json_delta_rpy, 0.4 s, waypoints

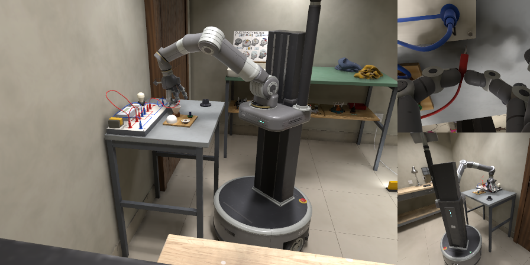R 341 -426 849, -19 8 -98, -81 -57 12, 4, tips 0 -16 159, 30 95 176, 0 11 160, -30 96 176. Base. Camera 1254 1045 1396, -54 -74 -39, -80 59 -1

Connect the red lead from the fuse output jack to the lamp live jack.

{"arm": {"position": {"x": 1.8, "y": -6.1, "z": 6.2}, "rotation": {"roll": 8.0, "pitch": 3.7, "yaw": 6.3}, "grip": 0.00, "thumb": {"thumb_x": 0.0, "thumb_y": 9.4, "thumb_z": -5.6}, "index": {"index_x": 0.0, "index_y": 0.6, "index_z": -0.1}, "middle": {"middle_x": 0.0, "middle_y": -13.4, "middle_z": -7.5}, "ring": {"ring_x": 0.0, "ring_y": 0.6, "ring_z": -0.1}}, "base": {"forward": 0.2, "left": 0.0, "turn_left": 0.0}}
